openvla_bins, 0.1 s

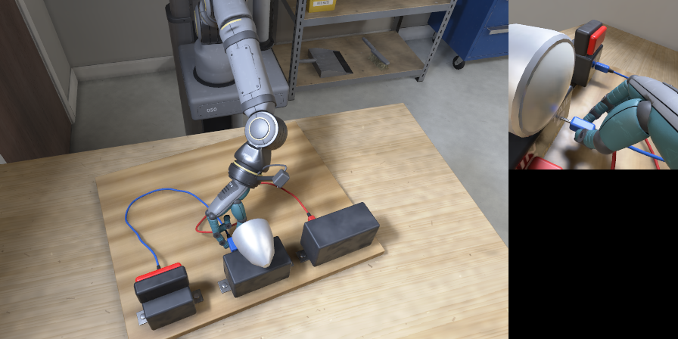R -44 135 749, 16 92 35, -94 25 -23, 3, tips 13 27 104, 13 49 105, 5 37 54. Base. Camera 718, 2 -64 -77

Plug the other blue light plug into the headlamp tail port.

128 128 128 128 128 128 0 128 128 128 128 128 128 128 128 128 128 128 128
